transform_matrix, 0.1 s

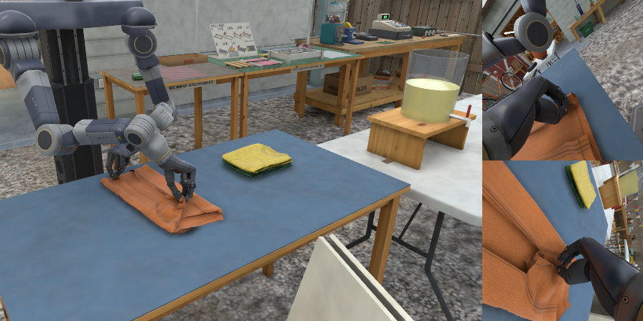R 598 12 42, 35 -11 -93, -4 99 -14, 0, tips 17 44 122, 23 57 125, 7 56 124, -10 43 56, -22 42 51. L 313 -47 29, 0 -30 -95, 0 95 -30, 0, tips 16 -44 122, 23 -56 125, 6 -53 124, -10 -43 56, -22 -42 51. Base. Camera 1480 -600 639, -66 63 -41, 68 73 3
right matrix: -0.936 -0.040 0.349 0.598 -0.084 0.990 -0.113 0.012 -0.341 -0.135 -0.930 0.042; gripper: 0.000; thumb: 0.017 0.044 0.122; index: 0.023 0.057 0.125; middle: 0.007 0.056 0.124; ring: -0.010 0.043 0.056; little: -0.022 0.042 0.051
left matrix: -1.000 -0.003 -0.003 0.313 -0.002 0.953 -0.304 -0.047 0.004 -0.304 -0.953 0.029; gripper: 0.000; thumb: 0.016 -0.044 0.122; index: 0.023 -0.056 0.125; middle: 0.006 -0.053 0.124; ring: -0.010 -0.043 0.056; little: -0.022 -0.042 0.051
base: 0.000 0.000 0.000

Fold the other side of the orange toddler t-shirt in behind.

right matrix: -0.937 -0.040 0.348 0.598 -0.084 0.990 -0.113 0.011 -0.340 -0.135 -0.931 0.042; thumb: 0.017 0.056 0.117; index: 0.022 0.049 0.122; middle: 0.006 0.049 0.121; little: -0.021 0.042 0.051
left matrix: -1.000 -0.003 -0.003 0.312 -0.002 0.953 -0.304 -0.047 0.004 -0.304 -0.953 0.028; thumb: 0.017 -0.056 0.117; index: 0.021 -0.048 0.122; middle: 0.006 -0.048 0.121; little: -0.021 -0.041 0.051
